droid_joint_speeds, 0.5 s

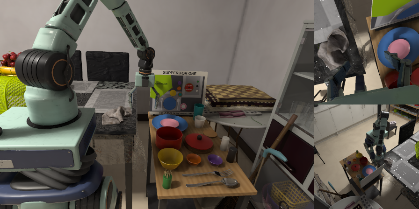R joints 23 37 -21 110 21 38 -56, 387 -289 841, -1 1 -100, -1 -100 -1, 120. Torso joints 339. Base. Camera -494 -247 1248, 91 -12 -41, -10 -99 6

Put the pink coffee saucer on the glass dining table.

[0.46, 0.29, 0.05, -0.45, 0.00, 0.16, -0.31, 0.13, 0.000, 0.000, 0.000, 0.000]
